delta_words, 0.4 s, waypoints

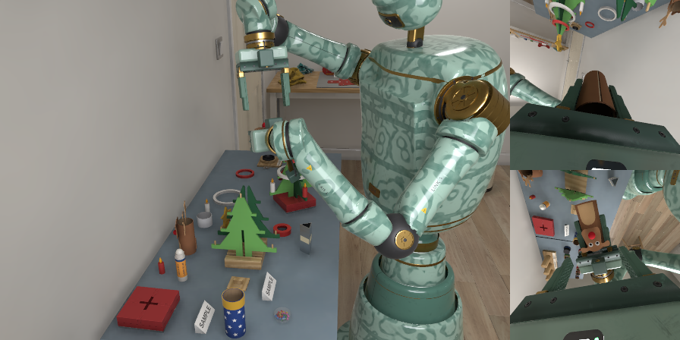R 15 273 1000, 7 96 -28, 97 0 26, 85. L 9 365 1023, -24 30 92, -97 0 -26, 45. Base. Camera 1484, -2 40 92, 100 4 0

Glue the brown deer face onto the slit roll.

R near 1 L near 1 close 3 B498495495
